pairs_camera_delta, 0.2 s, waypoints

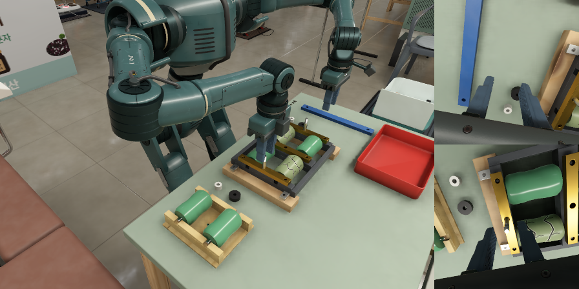R 121 20 751, 0 78 62, 65 -47 60, 32. L 362 -132 960, 1 78 62, -65 48 -59, 37. Base. Camera 600, -1 -78 -62

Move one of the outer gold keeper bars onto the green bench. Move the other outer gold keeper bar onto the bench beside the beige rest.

R: position x=+0 y=+19 z=+14 rotation rx=+0.1 ry=+0.1 rz=-0.2 | L: position x=-35 y=+9 z=-37 rotation rx=+0.0 ry=-0.1 rz=+0.1 | base forward=+0 left=+0 turn_left=+0.0
